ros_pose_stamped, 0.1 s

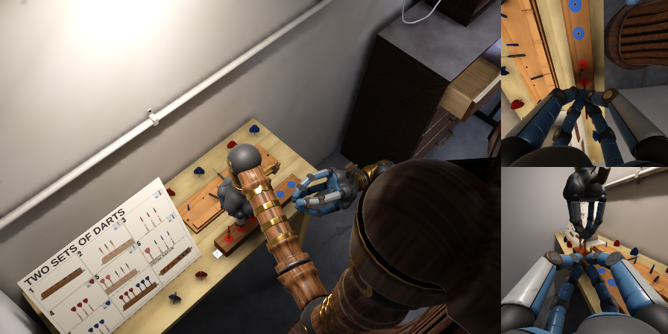R 442 -77 110, 42 91 -2, 64 -31 -71, 15, tips 0 -17 179, 17 0 179, 0 17 179, -17 0 179. L 519 85 125, 0 0 -100, -78 -62 0, 0, tips 0 8 178, 10 0 178, 0 -10 179, -8 0 178. Base. Camera 46 575 1431, 37 -40 -84, -70 -71 3
right_pose: {position: {x: 0.4425, y: -0.0773, z: 0.1100}, orientation: {x: -0.702, y: -0.125, z: -0.401, w: 0.575}}
right_gripper: {position: 0.0149}
right_thumb: {thumb_x: 0.0000, thumb_y: -0.0174, thumb_z: 0.1790}
right_index: {index_x: 0.0173, index_y: 0.0004, index_z: 0.1792}
right_middle: {middle_x: -0.0003, middle_y: 0.0171, middle_z: 0.1791}
right_ring: {ring_x: -0.0171, ring_y: 0.0001, ring_z: 0.1789}
left_pose: {position: {x: 0.5193, y: 0.0849, z: 0.1249}, orientation: {x: 0.901, y: -0.433, z: 0.001, w: 0.000}}
left_gripper: {position: 0.0000}
left_thumb: {thumb_x: 0.0000, thumb_y: 0.0085, thumb_z: 0.1781}
left_index: {index_x: 0.0101, index_y: -0.0003, index_z: 0.1784}
left_middle: {middle_x: -0.0002, middle_y: -0.0096, middle_z: 0.1787}
left_ring: {ring_x: -0.0081, ring_y: 0.0001, ring_z: 0.1783}
base: {forward: 0.0000, left: 0.0000, turn_left: 0.000}

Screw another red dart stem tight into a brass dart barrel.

right_pose: {position: {x: 0.4426, y: -0.0774, z: 0.1100}, orientation: {x: -0.702, y: -0.125, z: -0.401, w: 0.575}}
right_gripper: {position: 0.0153}
right_index: {index_x: 0.0176, index_y: 0.0004, index_z: 0.1793}
right_middle: {middle_x: -0.0003, middle_y: 0.0172, middle_z: 0.1792}
right_ring: {ring_x: -0.0174, ring_y: 0.0001, ring_z: 0.1791}
left_pose: {position: {x: 0.5186, y: 0.0854, z: 0.1213}, orientation: {x: 0.791, y: -0.611, z: 0.001, w: 0.000}}
left_gripper: {position: 0.0003}
left_thumb: {thumb_x: 0.0010, thumb_y: -0.0014, thumb_z: 0.1722}
left_index: {index_x: -0.0047, index_y: -0.0008, index_z: 0.1696}
left_middle: {middle_x: 0.0025, middle_y: 0.0058, middle_z: 0.1695}
left_ring: {ring_x: 0.0039, ring_y: -0.0014, ring_z: 0.1713}
